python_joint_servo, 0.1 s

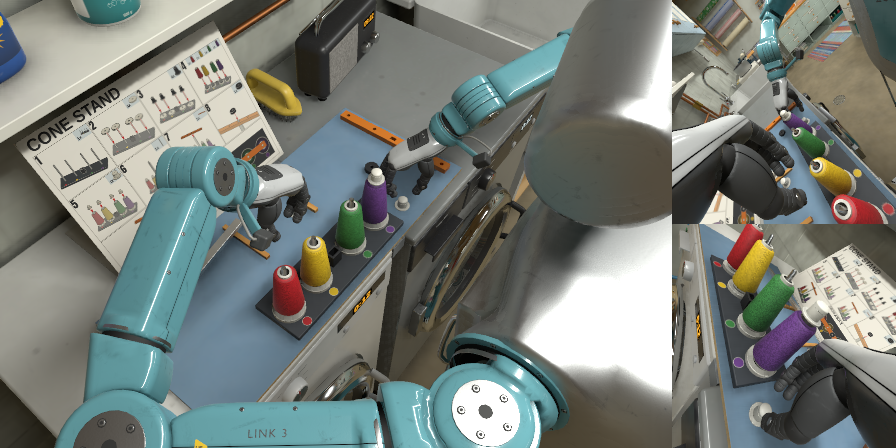R joints 78 68 -92 134 50 -49 37, 395 -189 62, -1 0 -100, 77 64 0, 28, tips 15 25 124, 21 68 125, 4 68 125. L joints 97 47 -79 111 109 -64 -26, 429 99 221, 1 -3 -100, -5 100 -3, 28, tips 15 -25 125, 21 -68 126, 4 -69 126. Torso joints 310. Base. Camera 64 435 859, 38 -47 -79, -78 -62 0
right.servo_j([1.355, 1.189, -1.607, 2.332, 0.868, -0.854, 0.640])
right.gripper.move(0.028)
right.move_thumb(0.015, 0.025, 0.124)
right.move_index(0.021, 0.068, 0.125)
right.move_middle(0.004, 0.068, 0.125)
left.servo_j([1.685, 0.825, -1.377, 1.934, 1.902, -1.123, -0.454])
left.gripper.move(0.028)
left.move_thumb(0.015, -0.025, 0.125)
left.move_index(0.021, -0.068, 0.126)
left.move_middle(0.004, -0.069, 0.126)
torso.move(0.310)
base.move(0.000, 0.000, 0.000)

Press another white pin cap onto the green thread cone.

right.servo_j([1.354, 1.187, -1.607, 2.330, 0.866, -0.852, 0.638])
right.move_thumb(0.016, 0.025, 0.124)
right.move_middle(0.004, 0.069, 0.125)
left.servo_j([1.676, 0.981, -1.363, 1.987, 1.876, -1.130, -0.390])
left.move_middle(0.004, -0.068, 0.126)
